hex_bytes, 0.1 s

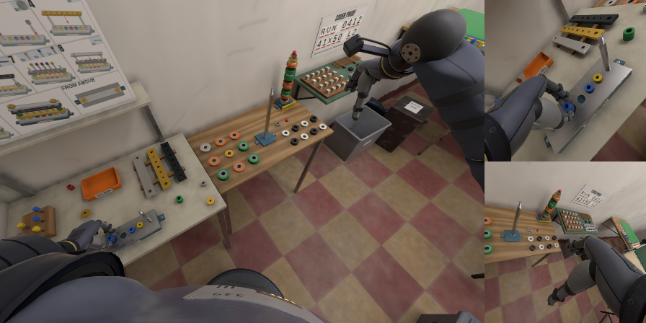R 294 333 432, 0 100 0, 18 0 98, 96, tips 15 -12 123, 21 106 124, 4 106 125, -13 107 122, -28 104 102. L -439 673 163, 8 100 2, 22 0 -98, 12, tips 14 -32 124, 23 -60 126, 6 -60 125, -10 -42 56, -22 -42 51. Base. Camera 1521, 0 82 58, 100 0 0

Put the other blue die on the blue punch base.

800800800800800800000800800800800800800800800800800800800800800800800800800800800800FFF800800800800800800800800800800800800800800800800800800
